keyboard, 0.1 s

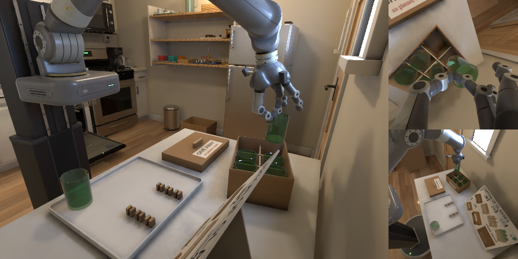R 253 202 653, 26 96 14, 84 -29 45, 0, tips 0 -12 175, 30 95 176, 0 8 177, -30 96 176. Base. Camera 421, 1 36 93, 100 -1 0

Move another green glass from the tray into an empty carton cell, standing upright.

> f4 q1
